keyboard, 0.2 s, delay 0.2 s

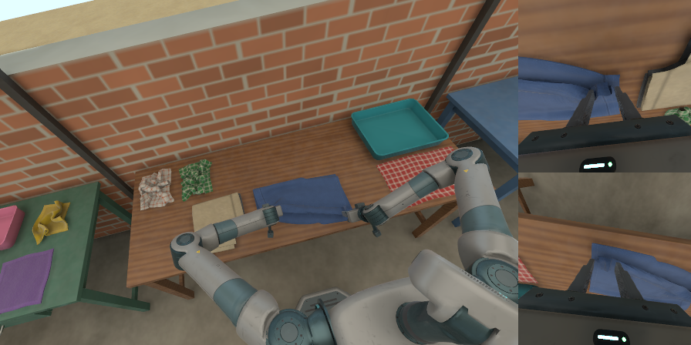R 318 1140 501, -11 89 45, -97 0 -23, 50. L -92 1140 523, -11 88 47, -97 0 -23, 50. Base. Camera 1198, -9 83 56, 99 11 0

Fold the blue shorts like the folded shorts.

R> r17 k3 l1 L> r18 s1 k3 l1
